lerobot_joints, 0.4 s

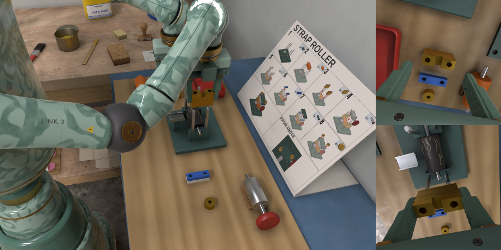R joints 62 -6 -37 69 137 165 59, 523 -22 184, 0 0 -100, 100 -1 0, 58. L joints 72 37 -78 91 107 -107 -3, 489 191 102, 0 -1 -100, -100 0 0, 72. Torso joints 421. Base. Camera 330 -609 686, 19 69 -70, 97 -23 3
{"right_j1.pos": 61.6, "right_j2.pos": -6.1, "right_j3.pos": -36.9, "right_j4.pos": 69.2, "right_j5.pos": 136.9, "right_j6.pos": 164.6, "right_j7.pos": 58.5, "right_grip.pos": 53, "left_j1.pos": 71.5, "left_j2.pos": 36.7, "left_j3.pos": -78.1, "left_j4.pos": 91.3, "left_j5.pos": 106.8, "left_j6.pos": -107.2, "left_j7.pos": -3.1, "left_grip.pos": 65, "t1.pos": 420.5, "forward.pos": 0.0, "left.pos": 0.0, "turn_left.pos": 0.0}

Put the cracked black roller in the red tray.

{"right_j1.pos": 61.9, "right_j2.pos": 3.0, "right_j3.pos": -39.1, "right_j4.pos": 74.6, "right_j5.pos": 144.3, "right_j6.pos": 165.0, "right_j7.pos": 57.5, "right_grip.pos": 42, "left_j1.pos": 77.8, "left_j2.pos": 34.0, "left_j3.pos": -79.1, "left_j4.pos": 91.6, "left_j5.pos": 114.0, "left_j6.pos": -112.2, "left_j7.pos": 2.6, "left_grip.pos": 43, "t1.pos": 420.7, "forward.pos": 0.0, "left.pos": -0.1, "turn_left.pos": 0.0}
